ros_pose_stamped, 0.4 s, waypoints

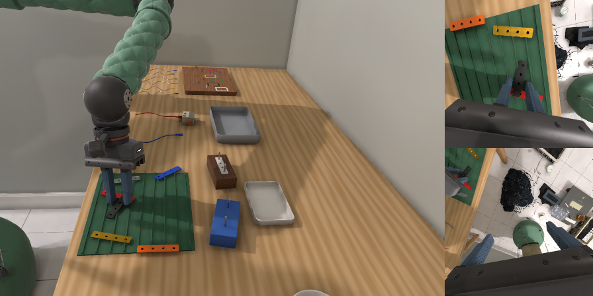R 641 18 268, 0 0 -100, 0 -100 0, 110. L 837 225 21, 21 -9 -97, -88 -44 -15, 28. Camera 1376 -110 498, -55 68 -49, 75 66 8
right_pose: {position: {x: 0.6412, y: 0.0178, z: 0.2684}, orientation: {x: 1.000, y: 0.000, z: -0.001, w: 0.001}}
right_gripper: {position: 0.1100}
left_pose: {position: {x: 0.8367, y: 0.2251, z: 0.0215}, orientation: {x: -0.841, y: 0.528, z: -0.117, w: 0.017}}
left_gripper: {position: 0.0279}

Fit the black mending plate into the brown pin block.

right_pose: {position: {x: 0.6413, y: 0.0179, z: 0.2683}, orientation: {x: 1.000, y: 0.000, z: -0.001, w: 0.001}}
left_pose: {position: {x: 0.8374, y: 0.2252, z: 0.0208}, orientation: {x: -0.842, y: 0.528, z: -0.115, w: 0.015}}
left_gripper: {position: 0.0000}
